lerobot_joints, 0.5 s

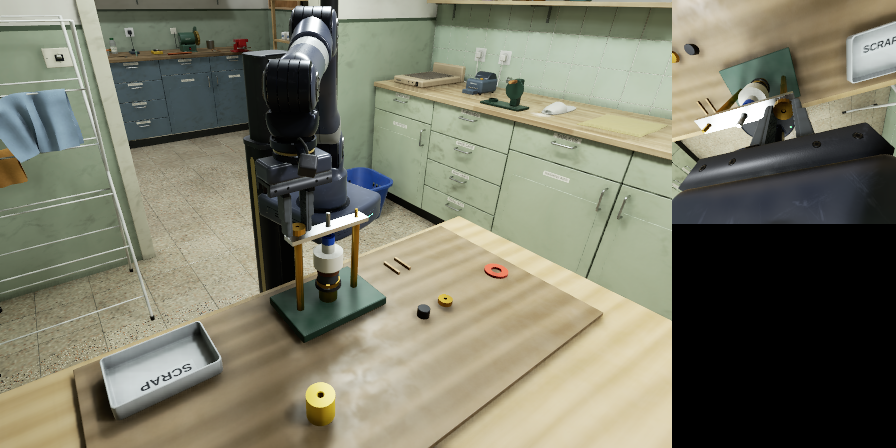R joints 50 37 55 0 87 142, 400 -409 1029, 0 0 -100, -21 -98 0, 25. Torso joints 436. Base. Camera 849 -804 1360, -59 65 -48, 73 68 1
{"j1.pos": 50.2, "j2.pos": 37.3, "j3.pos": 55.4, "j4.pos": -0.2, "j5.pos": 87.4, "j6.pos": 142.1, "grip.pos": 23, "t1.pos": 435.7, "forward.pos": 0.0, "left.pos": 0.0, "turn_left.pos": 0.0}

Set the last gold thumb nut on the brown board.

{"j1.pos": 50.3, "j2.pos": 37.1, "j3.pos": 55.7, "j4.pos": -0.1, "j5.pos": 86.9, "j6.pos": 79.1, "grip.pos": 16, "t1.pos": 435.6, "forward.pos": 0.0, "left.pos": 0.0, "turn_left.pos": 0.0}
